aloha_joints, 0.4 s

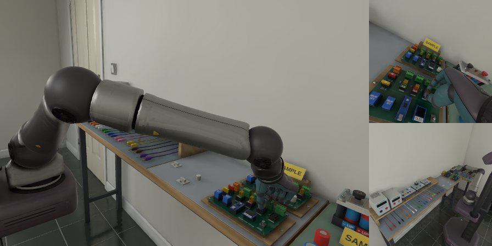R joints 83 58 49 60 -5 52 -47, 485 -481 41, 7 17 -98, 99 -12 5, 0, tips 16 37 124, 16 56 126, 7 45 63, -10 43 55, -22 42 50. Torso joints 535. Base. Camera -24 -720 375, 65 72 -24, 75 -66 6
[1.447, 1.017, 0.861, 1.054, -0.086, 0.911, -0.818, 0.00, 0.016, 0.037, 0.124, 0.016, 0.056, 0.126, 0.007, 0.045, 0.063, -0.010, 0.043, 0.055, -0.022, 0.042, 0.050, 0.535, 0.000, 0.000, 0.000]

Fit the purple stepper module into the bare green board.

[1.453, 1.010, 0.865, 1.068, -0.082, 0.895, -0.818, 0.05, 0.015, 0.034, 0.124, 0.015, 0.061, 0.126, 0.007, 0.045, 0.063, -0.010, 0.043, 0.055, -0.021, 0.041, 0.051, 0.536, 0.000, 0.000, 0.000]
